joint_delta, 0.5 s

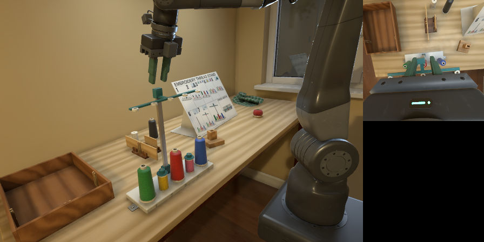R joints -42 9 78 -14 79 44, 460 204 339, 34 0 -94, -2 -100 0, 34. Torso joints 330. Base. Camera -32 606 419, 67 -66 -33, -72 -69 -7

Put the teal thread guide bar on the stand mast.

R641474485517531433576 B500500500
